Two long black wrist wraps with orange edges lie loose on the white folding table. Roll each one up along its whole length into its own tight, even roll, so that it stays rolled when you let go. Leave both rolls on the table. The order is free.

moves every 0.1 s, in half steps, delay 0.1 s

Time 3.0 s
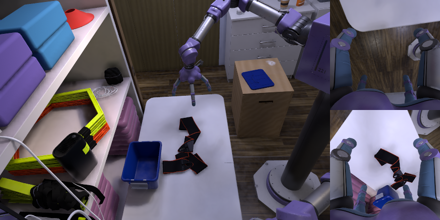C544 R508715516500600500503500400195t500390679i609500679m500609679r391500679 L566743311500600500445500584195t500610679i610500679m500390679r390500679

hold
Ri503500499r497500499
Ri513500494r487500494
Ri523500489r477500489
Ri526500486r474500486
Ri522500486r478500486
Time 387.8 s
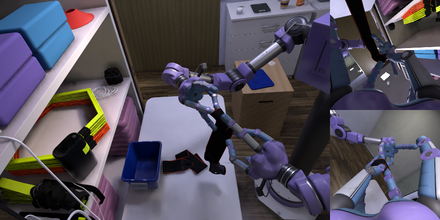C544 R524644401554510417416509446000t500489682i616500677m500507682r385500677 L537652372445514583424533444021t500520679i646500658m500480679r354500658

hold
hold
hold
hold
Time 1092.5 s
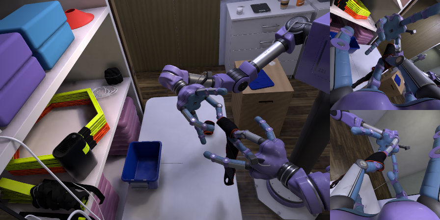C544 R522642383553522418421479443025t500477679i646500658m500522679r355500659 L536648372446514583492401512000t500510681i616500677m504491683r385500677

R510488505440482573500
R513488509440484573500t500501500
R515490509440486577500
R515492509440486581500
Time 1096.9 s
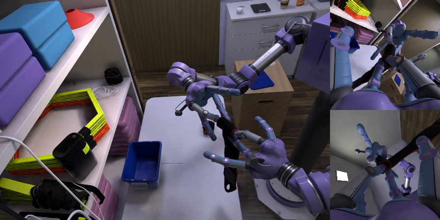C544 R530645390554522419579520558000t500490682i616500677m500509683r371500671 L537648372446514583492401512000t500510681i616500677m504491683r385500677

hold
hold
hold
hold
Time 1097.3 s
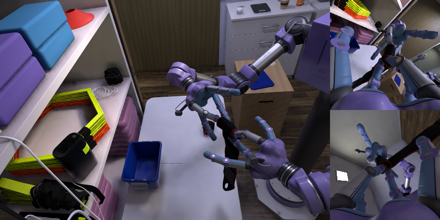C544 R530645390554522419579520558000t500490682i615500677m500509683r371500671 L537648372446514583492401512000t500510681i616500677m504491683r385500677

hold
hold
hold
hold
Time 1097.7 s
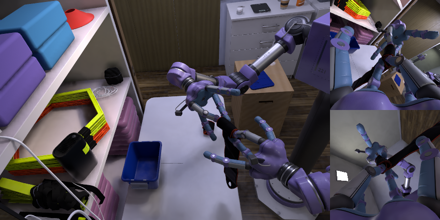C544 R530645390554522419579520558000t500490682i615500677m500509683r371500671 L537648372446514583492401512000t500510681i616500677m504491683r385500677

hold
hold
hold
hold
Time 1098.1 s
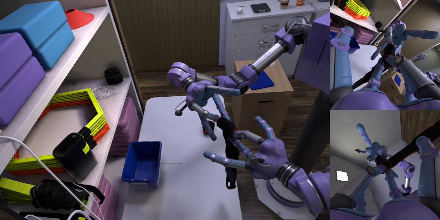C544 R530645390554522419579520558000t500490682i615500677m500509683r371500671 L537648372446514583492401512000t500510681i616500677m504491683r385500677

hold
hold
hold
hold
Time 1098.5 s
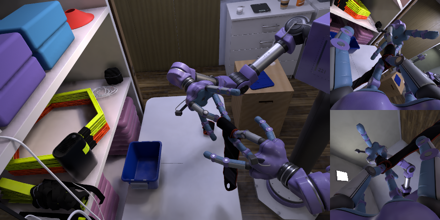C544 R530645390554522419579520558000t500490682i615500677m500509683r371500671 L537648372446514583492401512000t500510681i616500677m504491683r385500677

hold
hold
hold
hold
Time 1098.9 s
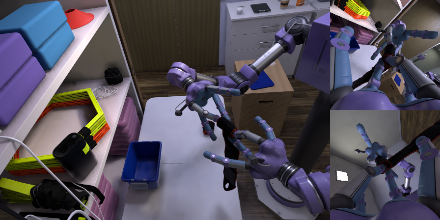C544 R530645390554522419579520558000t500490682i615500677m500509683r371500671 L537648372446514583492401512000t500510681i616500677m504491683r385500677

hold
hold
hold
hold
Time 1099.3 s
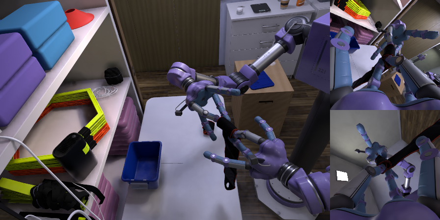C544 R530645390554522419579520558000t500490682i615500677m500509683r371500671 L537648372446514583492401512000t500510681i616500677m504491683r385500677

hold
hold
hold
hold
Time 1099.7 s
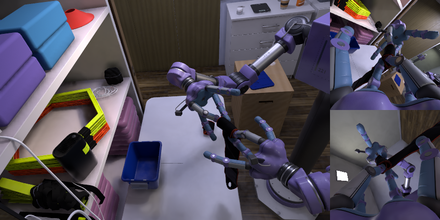C544 R530645390554522419579520558000t500490682i615500677m500509683r371500671 L537648372446514583492401512000t500510681i616500677m504491683r385500677

hold
hold
hold
hold
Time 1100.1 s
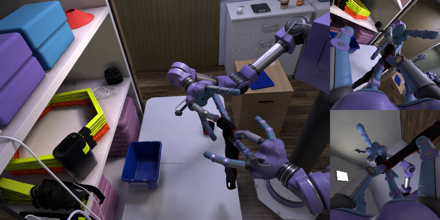C544 R530645390554522419579520558000t500490682i615500677m500509683r371500671 L537648372446514583492401512000t500510681i616500677m504491683r385500677

hold
hold
hold
hold
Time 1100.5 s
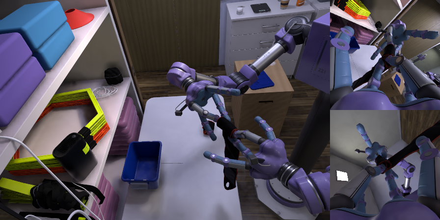C544 R530645390554522419579520558000t500490682i615500677m500509683r371500671 L537648372446514583492401512000t500510681i616500677m504491683r385500677

hold
hold
hold
hold
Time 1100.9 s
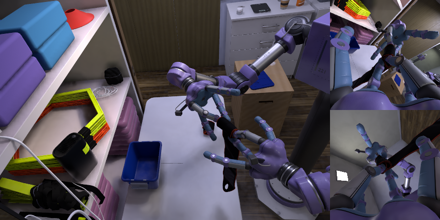C544 R530645390554522419579520558000t500490682i615500677m500509683r371500671 L537648372446514583492401512000t500510681i616500677m504491683r385500677

hold
hold
hold
hold
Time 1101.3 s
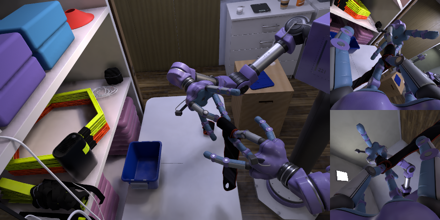C544 R530645390554522419579520558000t500490682i615500677m500509683r371500671 L537648372446514583492401512000t500510681i616500677m504491683r385500677

hold
hold
hold
hold
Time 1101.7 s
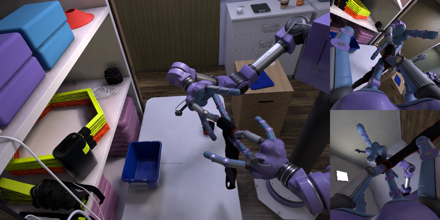C544 R530645390554522419579520558000t500490682i615500677m500509683r371500671 L537648372446514583492401512000t500510681i616500677m504491683r385500677

hold
hold
hold
L498502500t500489494i503500499m496517492r497500499
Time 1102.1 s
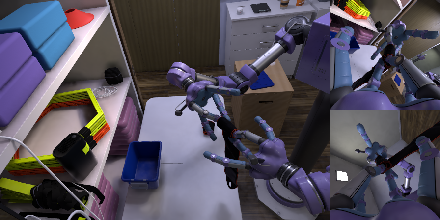C544 R530645390554522419579520558000t500490682i615500677m500509683r371500671 L537648372446514583492401512000t500510681i616500677m504491683r385500677

Lt500498496i514500493m496506495r485500493
Lt500510499i521500487m496492497r481500490
L498500500498500504500t500511498i524500484m496489495r479500487
L496500496487502519500t500512499i518500487m496484496r484500489
